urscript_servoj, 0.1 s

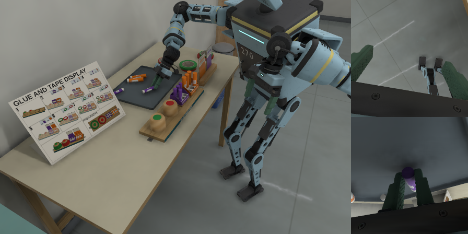R joints 109 64 -119 116 34 -43 72, 526 -315 28, 63 10 -77, -16 99 -1, 18. L joints 125 73 -78 125 99 -102 -134, 395 341 285, 20 1 -98, -12 -99 -3, 110. Torso joints 458. Base. Camera 979 865 833, -34 -69 -64, -89 46 -3
servoj([1.9107, 1.1242, -2.0684, 2.0208, 0.5874, -0.7461, 1.2482]) # right
rq_move(214) # right
servoj([2.1788, 1.2730, -1.3648, 2.1800, 1.7289, -1.7765, -2.3389]) # left
rq_move(1) # left
set_torso([0.458])
set_base([0.000, 0.000, 0.0000])

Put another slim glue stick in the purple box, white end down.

servoj([1.9926, 1.1516, -2.0571, 2.0758, 0.6854, -0.7997, 1.1493]) # right
rq_move(223) # right
set_base([0.000, 0.000, -0.0002])
